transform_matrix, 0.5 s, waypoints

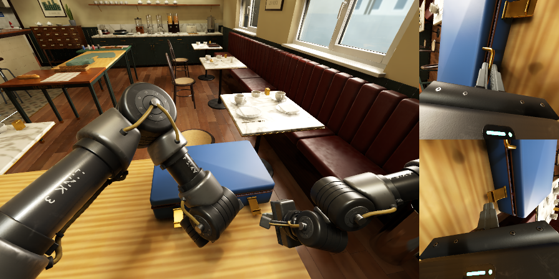R 470 -156 97, 59 28 -76, 74 18 65, 0. L 509 5 99, 74 -18 -65, -68 -16 -72, 8. Base. Head 4 36. Camera 136 5 637, 81 6 -59, 7 -100 0
right matrix: -0.317 0.742 0.590 0.470 0.943 0.177 0.283 -0.156 0.106 0.646 -0.756 0.097; gripper: 0.000
left matrix: -0.021 -0.677 0.735 0.509 -0.971 -0.161 -0.176 0.005 0.237 -0.718 -0.655 0.099; gripper: 0.008
base: 0.000 0.000 0.000
head: 0.069 0.627

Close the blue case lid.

right matrix: -0.317 0.743 0.590 0.471 0.943 0.177 0.283 -0.156 0.106 0.646 -0.756 0.097; gripper: 0.001
left matrix: -0.023 -0.682 0.731 0.509 -0.974 -0.151 -0.172 0.007 0.227 -0.716 -0.661 0.091; gripper: 0.005
head: 0.069 0.629
